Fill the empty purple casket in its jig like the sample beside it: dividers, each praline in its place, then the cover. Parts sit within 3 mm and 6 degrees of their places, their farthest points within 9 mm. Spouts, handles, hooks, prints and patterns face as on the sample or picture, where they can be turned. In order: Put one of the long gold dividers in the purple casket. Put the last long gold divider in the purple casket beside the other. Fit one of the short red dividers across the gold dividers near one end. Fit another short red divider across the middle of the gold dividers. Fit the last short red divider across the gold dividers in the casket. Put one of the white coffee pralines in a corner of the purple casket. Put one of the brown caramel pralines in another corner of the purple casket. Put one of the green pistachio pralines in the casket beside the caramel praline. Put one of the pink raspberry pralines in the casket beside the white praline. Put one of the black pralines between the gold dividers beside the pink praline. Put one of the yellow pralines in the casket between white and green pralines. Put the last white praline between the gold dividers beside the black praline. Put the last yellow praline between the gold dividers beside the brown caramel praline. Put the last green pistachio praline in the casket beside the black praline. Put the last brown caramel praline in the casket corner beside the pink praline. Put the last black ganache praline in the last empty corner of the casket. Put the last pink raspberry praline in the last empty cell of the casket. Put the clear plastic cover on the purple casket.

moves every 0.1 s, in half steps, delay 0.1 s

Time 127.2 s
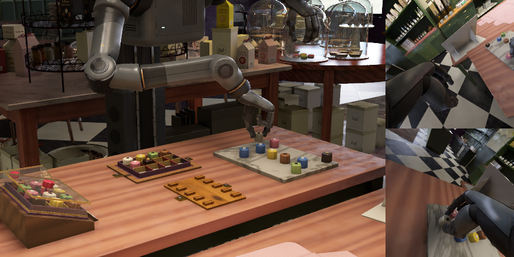C516 R549613647502600500600498506008t516528623i525562625m506544567r487541560e435570654 L590553723500600500427500569031t517477624i526429625m506429624r485428621e570491828

R418486460500514500500
R405498453500516500500
R405500451500518500500
R407500453500520500500
R407500453500520502500
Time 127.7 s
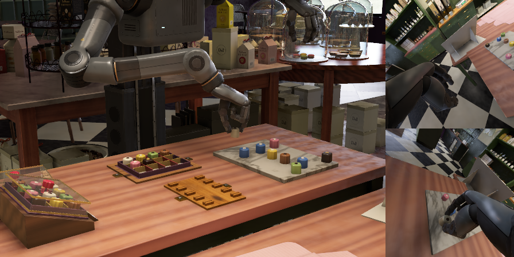C516 R531607637503600500600497494009t516528623i525562625m506545565r487542558e416565655 L590553723500600500428500569031t517477624i526429625m506429624r485428621e570491828

R405498453500518502500
R407498453500518502500e429468529
R407500455500518502500e435470535
R405500453500518500500
R407498453500518500500
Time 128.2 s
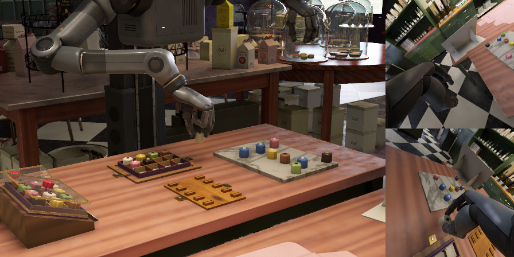C516 R506606625502600499597498477009t516528623i525562625m506545565r487542558e395556662 L590553723500600500428500569031t517477624i526429625m506429624r485428621e570491828

R409500455500518502500
R417504458500514502500
R432510466500510502500
R460518480
R485522491500502500500
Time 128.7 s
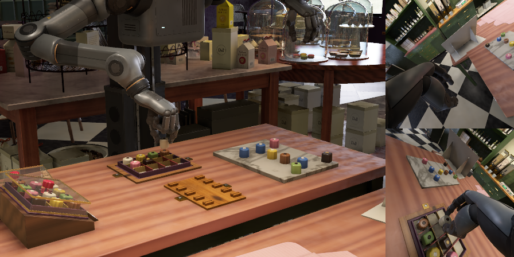C516 R480607612502600499592498462008t516528623i525562625m506545565r487542558e383548671 L590553723500600500428500569031t517477624i526429625m506429624r485428621e570490828

R498516498
hold
hold
hold
R502508500
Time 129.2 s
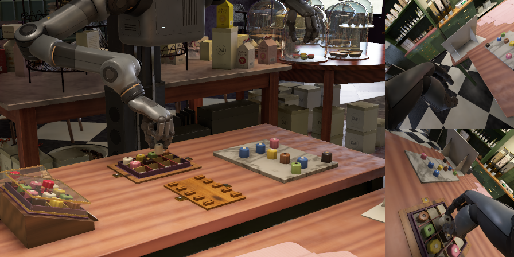C516 R478610611502600499592498461008t516528623i525562625m506545565r487542558e383548672 L590553723500600500427500569031t517477624i526429625m506429624r485428621e570490828

R502516500
R502522500
R502526502
R500522500
R500516500t502505499i500495499
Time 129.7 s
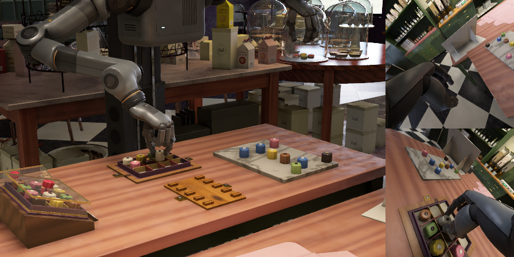C516 R478615611502600499592498461008t516528623i525562625m506545565r487542558e384550672 L590553723500600500427500569031t517477624i526429625m506429624r485428621e570490828

R500508500t501502500i500498500
R500504500t500499500i500501500
R500502500
Rt500498500i500502500
Rt500498500i500502500
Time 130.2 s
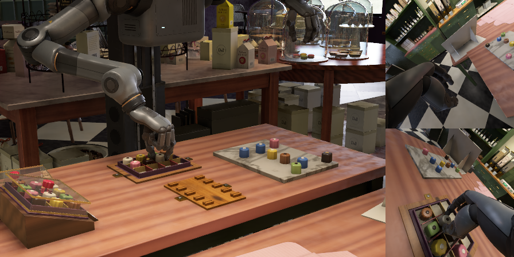C516 R478617611502600499592498461011t516527624i525564625m506545565r487542558e385551672 L590553723500600500427500569031t517477624i526429625m506429624r485428621e570490828

Rt500494500i501507500m500500502r500499501
Rt500494500m500499505r500499505
Rt500496500m500500506r500499505
Rt501500500m500500506r500499506
Rm500500505r500499504
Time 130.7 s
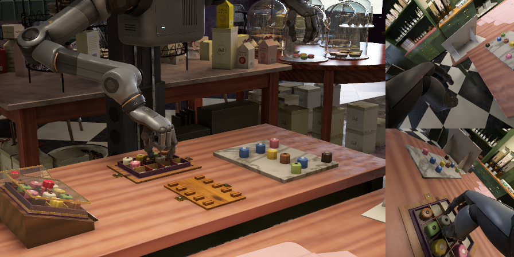C516 R478617611502600499592498461020t516521624i526571625m506544570r487541562e385551672 L590553723500600500427500569031t517477624i526429625m506429624r485428621e570490828

Rr500500503
R500492500r500500502
R500482502
R506462501500498500500
R514442501500496500500
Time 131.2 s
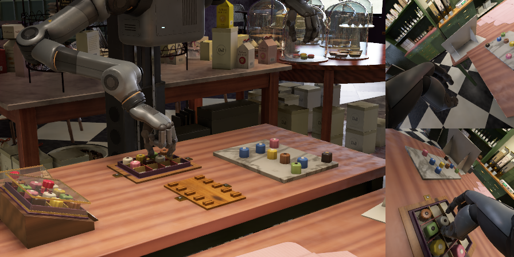C516 R478615611502600499592498461019t517522624i526571625m506544574r487540566e384551672 L590553723500600500427500569031t517477624i526429625m506429624r485428621e570490828

R541446504500492500500
R573462507500488500500
R595480507500486500500
R603490506500484500500
R605496508500484500500
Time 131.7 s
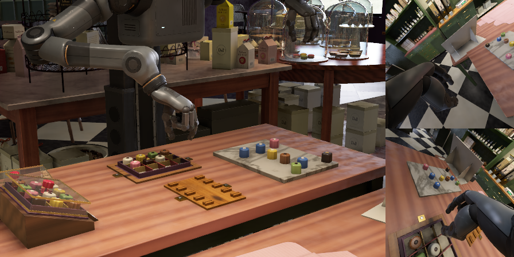C516 R495604612502600499595498470019t517522624i526571625m506544574r487540567e391550662 L590553723500600500427500569031t517477624i526429625m506429624r485428621e570490828

R605498510500484500500
R605498510500484500500
R607496509500484498500
R605496508500484498500
R605496508500484498500
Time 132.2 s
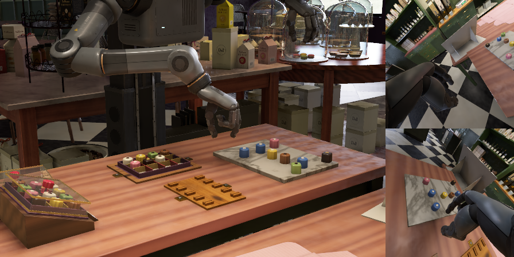C516 R525603615502600500599498485019t517522624i526571625m506544574r487540567e414557650 L590553723501600500427500569031t517477624i526429625m506429624r485428621e570490828

R605496508498484498500
R605498510498484498500
R591504509500488500500
R571514507500492500500
R543522504
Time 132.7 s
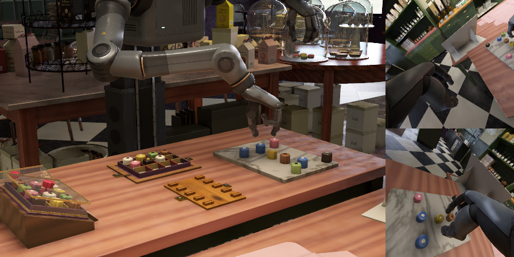C516 R550603617501600500600499498019t517522624i526571625m506544574r487540567e440560644 L590553723501600500427500569031t517477624i526429625m506429624r485428621e570490828

R516524500
R500516500
R496508500
hold
hold
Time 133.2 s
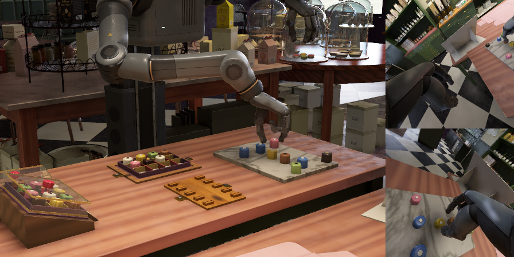C516 R555608617502600500600498499019t517522624i526571625m506544574r487540567e446561645 L590553723500600500428500569031t517477624i526429625m506429624r485428621e570490828

R500510500
R500522498
R500530498
R500532500500500498500t500503500i500496500
R500528502t500505500i500494500
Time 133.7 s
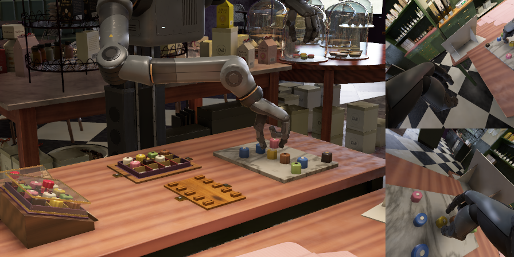C516 R555613617502600500600498499019t517522624i526571625m506544574r487540567e447562646 L590553723500600500428500569031t517477624i526429625m506429624r485428621e570490828

R500518500t500505500i500494500
R500508500t500505500i500494500
R500502500t500499500i500498500
Rt500503499i500495498r500500499
Rt500506498i499493497m500500497r500500497
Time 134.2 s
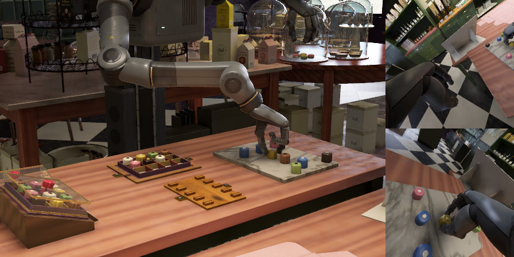C516 R555616617503600500600497499012t517526624i525565626m506544574r487540567e447563647 L590553723500600500427500569031t517477624i526429625m506429624r485428621e570490828

hold
Rt501507499m500500497r500500497
Rm500500497r500500497
Rm500500497r500500497
R500498500m500500497r500500497
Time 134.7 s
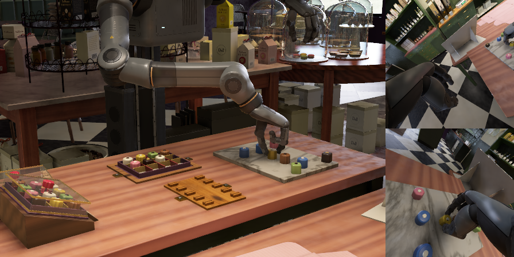C516 R555616617502600500600498499009t516528623i525563624m506544570r487540562e447563647 L590553723500600500427500569031t517477624i526429625m506429624r485428621e570490828

R500490500
R498476500m500500497r500501498
R490458499
R474448499500504500500
R442464500500510500500
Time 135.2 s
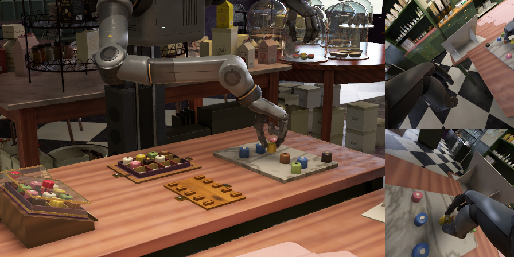C516 R554610617503600500600497499009t516528623i525563624m506544566r487541559e445562646 L590553723500600500427500569031t517477624i526429625m506429624r485428621e570490828

R409486499500514500500
R394498500500518500500
R392498501500520500500
R394500500502520502500
R396500500502518502500
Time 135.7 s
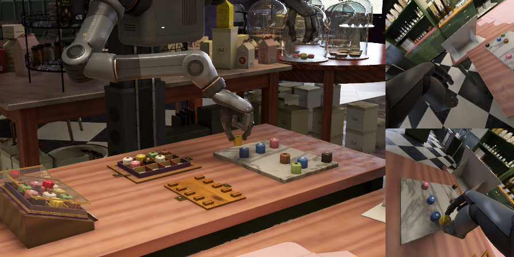C516 R529606617503600499599497483009t516528623i525563624m506544566r487541559e422561649 L590553723500600500428500569031t517477624i526429625m506429624r485428621e570490828

R395500498500518500500
R393500498500520500500e410476545
R393498498500520502500e415474551
R395498498500518502500
R405504499502514502500
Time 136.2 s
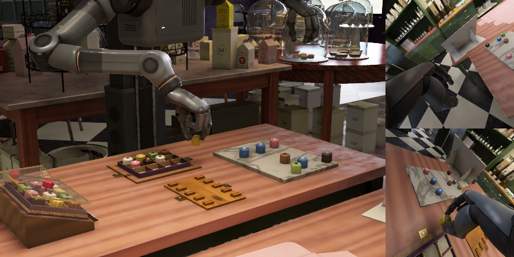C516 R500606616503600498594497466009t516528623i525563624m506544566r487541559e396555660 L590553723500600500428500569031t517477624i526429625m506429624r485428621e570491828

R424510502502510500500
R456518500500506500500
R484522500
R498516498t502506499i499495499m500501499r500501499
hold
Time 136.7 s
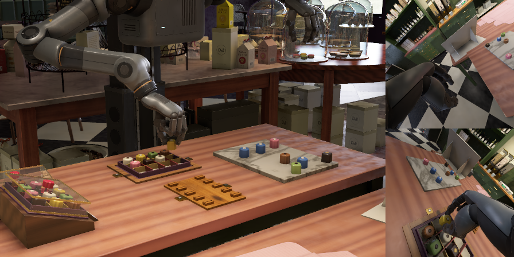C516 R486609616503600499592497460009t516528623i525563624m506544566r487541559e385550670 L590553723500600500427500569031t517477624i526429625m506429624r485428621e570491828

hold
hold
R498508502500502502500
R498518502
R500524500
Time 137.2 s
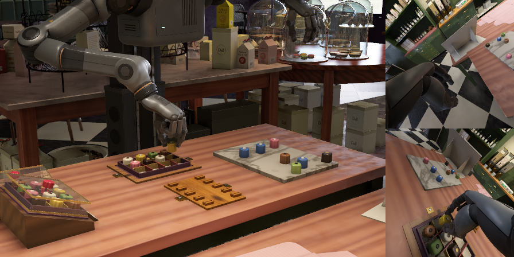C516 R486611617502600499591498459009t517528623i525563625m506545565r487542558e386551670 L590553723500600500427500569031t517477624i526429625m506429624r485428621e570491828

R500526498
R500524500
R500516500t501504499i499495499
R500510500t501501500i500498500
Rt500499500i500501500
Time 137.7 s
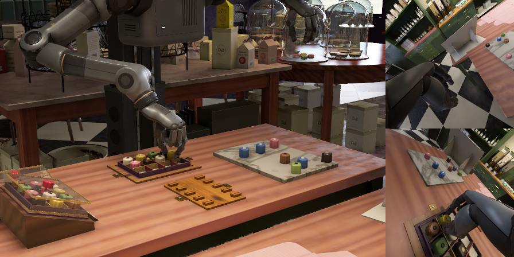C516 R486617616502600499591498459009t517528623i525563625m506545565r487542558e387553671 L590553723500600500427500569031t517477624i526429625m506429624r485428621e570491828

Rt500499500i500501500
Rt500498500i500502500
Rt500497500i500502500
Rt500495500i500505500m500500502r500499501
Rt500495500m500499505r500499505
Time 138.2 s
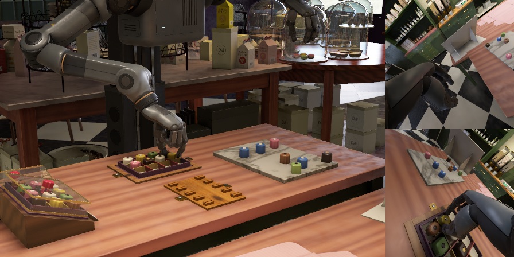C516 R486617616502600499591498459014t517525624i525566625m506545565r487542558e387554671 L590553723500600500427500569031t517477624i526429625m506429624r485428621e570491828

Rt500498500m500500506r500499505
Rm500500506r500499506
Rm500500505r500499504
Rr500500503
R500492500r500500502
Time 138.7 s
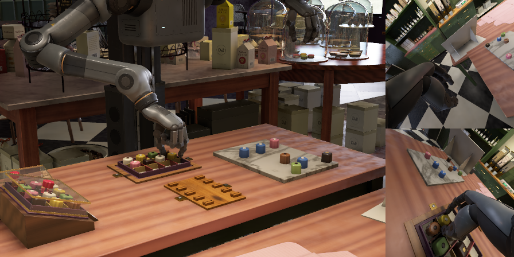C516 R486617616502600499591498459018t517522624i526570625m506544573r487540565e387554671 L590553723500600500427500569031t517477624i526429625m506429624r485428621e570491828

R500480500m500500501
R504462500
R512444495
R537444486
R564456476500502500500
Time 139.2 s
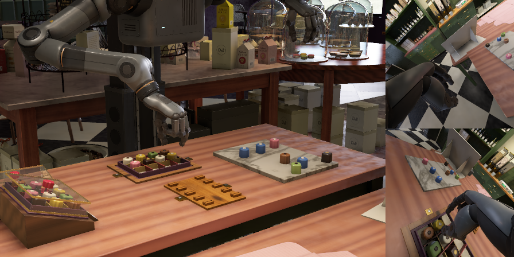C516 R488608616502600499591498459018t517522624i526570625m506544575r487540567e386551669 L590553723500600500428500569031t517477624i526429625m506429624r485428621e570491828

R583476470
R595490464500502500500
R599496464500502500500
R599498466
R597498466498502498500
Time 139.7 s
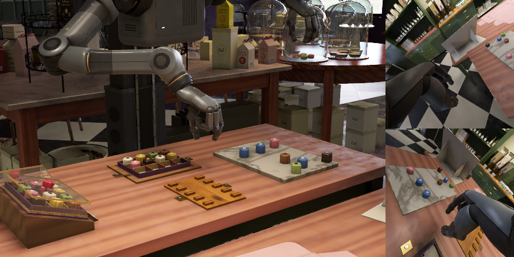C516 R512603607501600500591499458018t517522624i526570625m506544575r487540567e404557655 L590553723500600500427500569031t517477624i526429625m506429624r485428621e570491828

R597498466498504498500
R597498466
R599498464500502500500
R597498464500502500500
R599498464498502498500
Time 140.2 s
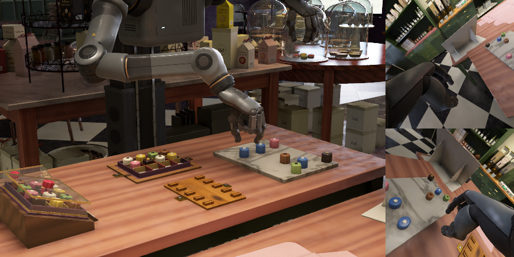C516 R536603599501600500590499456018t517522624i526570625m506544575r487540567e432561646 L590553723501600500427500569031t517477624i526429625m506429624r485428621e570491828

R597498466498502498500
R595500466
R581508470500502498500
R562520478
R535526487498502498500
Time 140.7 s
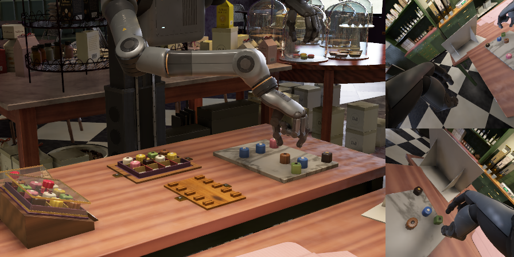C516 R561602590501600500589499455018t517522624i526570625m506544575r487540567e461556644 L590553723500600500427500569031t517477624i526429625m506429624r485428621e570491828

R510526495
R498520498
hold
hold
hold
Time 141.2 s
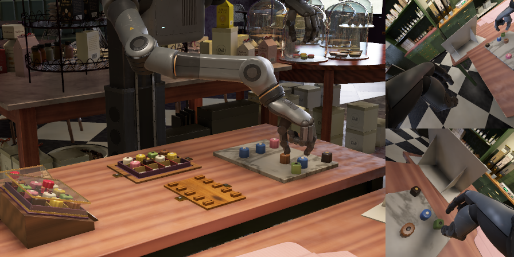C516 R566607588502600499589498454018t517522624i526570625m506544575r487540567e467555646 L590553723500600500428500569031t517477624i526429625m506429624r485428621e570491828

R498512500
R498522502500502500500
R498532502
R500534500t500503500i500496500
R500530500t500505500i500494500
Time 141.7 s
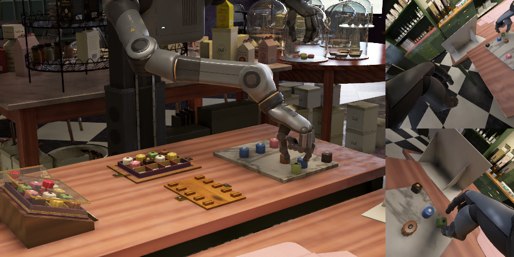C516 R565613588502600499588498453018t517522624i526570625m506544575r487540567e467556647 L590553723500600500428500569031t517477624i526429625m506429624r485428621e570491828

R502518500t500505500i500494500
R500508500t500504500i500494500
R500502500t500501500i500494500
Rt500502499i500496498
Rt501506498i500494497m500500497r500500497
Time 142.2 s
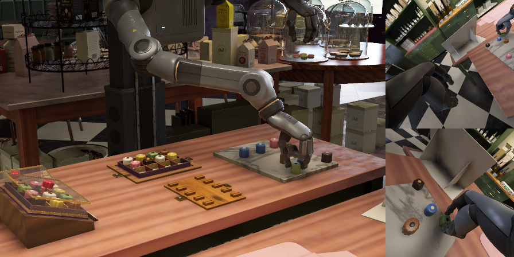C516 R566616588502600499588498453011t517526624i525563626m506544575r487540567e469557648 L590553723500600500427500569031t517477624i526429625m506429624r485428621e570491828

Rt501507498
Rt501508499i500494499m500500497r500500497
Rt500506499m500500497r500500497
Rm500500497r500500497
R500498500m500500497r500500497
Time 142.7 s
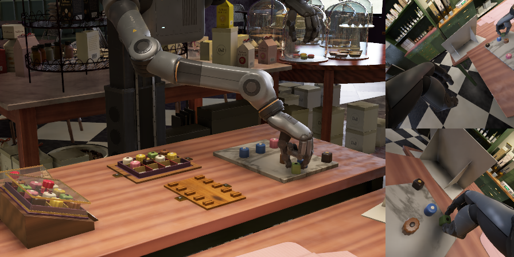C516 R566616588502600499588498453009t516528623i525562625m506544570r487540562e469557648 L590553723500600500427500569031t517477624i526429625m506429624r485428621e570491828

R500490500
R498478500t501506499m500500497r500501498
R490458501
R476448502500498500500
R444464508500490500500t502506499m500500499r500501499
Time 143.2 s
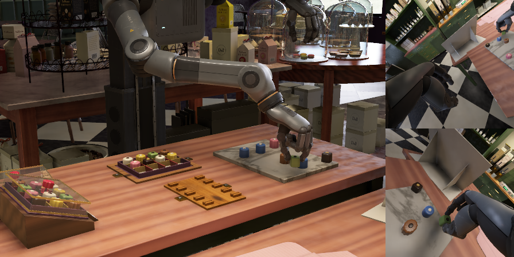C516 R564610588502600499588498453008t516528623i525562625m506544566r487541559e466557647 L590553723500600500427500569031t517477624i526429625m506429624r485428621e570491828

R413488511500484502500
R397498510502480502500
R395498510502478500500
R395500510502478500500e395492496
R395500512502476500500
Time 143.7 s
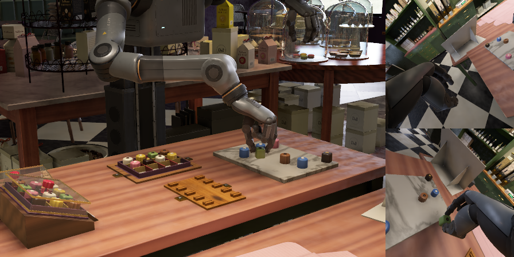C516 R540606591502600499595498468009t517528623i525562625m506544566r487542558e443559644 L590553723500600500428500569031t517477624i526429625m506429624r485428621e570491828

R397500512502476500500
R395500512502478502500
R393500511502478502500
R395500510502478500500
R397500510502478500500
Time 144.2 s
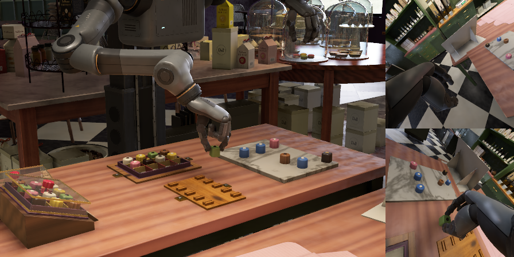C516 R512606594502600499599498488009t517528623i525562625m506544566r487542558e417554646 L590553723500600500428500569031t517477624i526429625m506429624r485428621e570491828

R397500510502478500500
R395498510500478500500
R397500510500478500500
R408504509502482502500
R426510507502490502500
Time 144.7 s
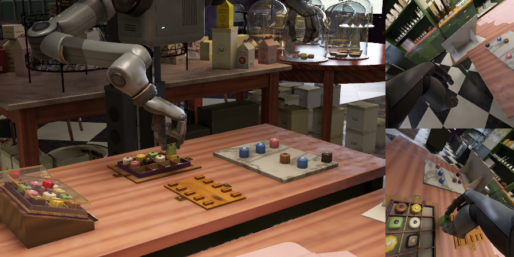C516 R485606597502600499600498508008t517528623i525562625m506544566r487542558e398546653 L590553723500600500428500569031t517477624i526429625m506429624r485428621e570491828

R456518502502496500500
R482522500
R496516500
hold
hold
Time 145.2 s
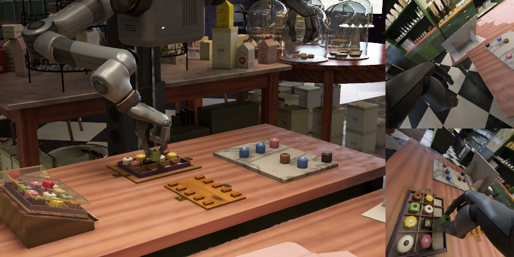C516 R477610597502600500599498511008t517528623i525562625m506544566r487542558e393545656 L590553723500600500427500569031t517477624i526429625m506429624r485428621e570491828

hold
R500508500
R500516500498500500500
R500524500
R500526500
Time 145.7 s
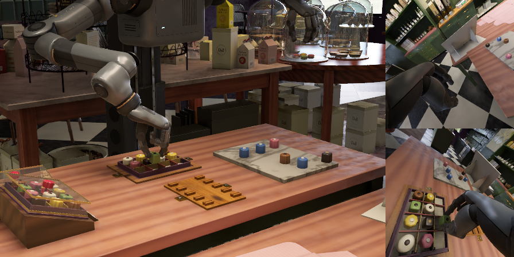C516 R477612598502600499599498511008t517528623i525562625m506544566r487542558e394546656 L590553723500600500427500569031t517477624i526429625m506429624r485428621e570491828

R500522500
R500514500t500504499i500495498
R500508500t500501500i500498500
R500504500t500499500i500501500
R500502500t500499500i500501500
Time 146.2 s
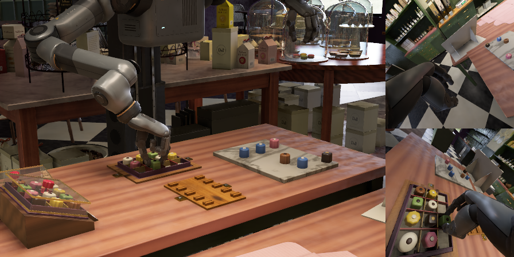C516 R476617597502600499599498511010t517527624i525563625m506544566r487542558e395548657 L590553723500600500427500569031t517477624i526429625m506429624r485428621e570491828

Rt500498500i500502500
Rt500498500i500503500
Rt501495500i501508500m500500501r500500501
Rm500499505r500499504
Rt500498500i500504500m500500506r500499505
